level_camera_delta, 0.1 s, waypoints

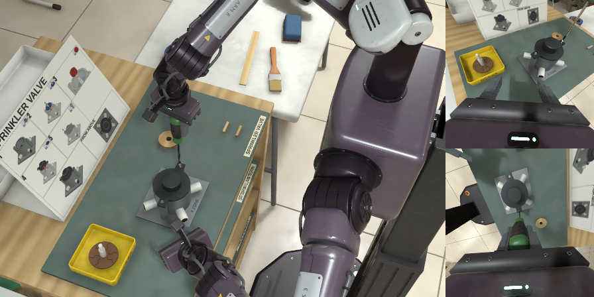R -95 1175 900, 1 100 3, -86 0 51, 29. L -108 1304 662, -44 65 62, 82 0 58, 76. Base. Camera 1434, 1 81 58, 100 -1 0

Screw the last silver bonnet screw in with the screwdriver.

R499500500500448500471 L500500501500500501500 B500500500
